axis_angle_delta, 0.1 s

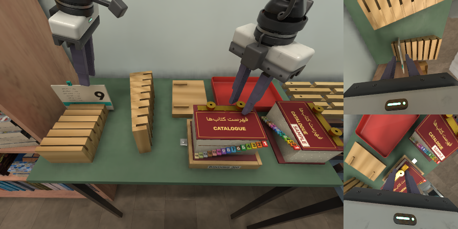R 431 -173 126, 0 0 -100, -84 -54 0, 32. L 511 230 151, 1 26 -97, -100 1 -1, 34. Base. Head 0 50. Camera 147 0 421, 64 0 -77, 0 -100 0

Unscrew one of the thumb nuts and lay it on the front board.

right position: 0.0 0.0 0.1; rotation: 0.00 0.00 -1.00 29.0
left position: 0.0 0.0 0.0
base: 0.0 0.0 0.0
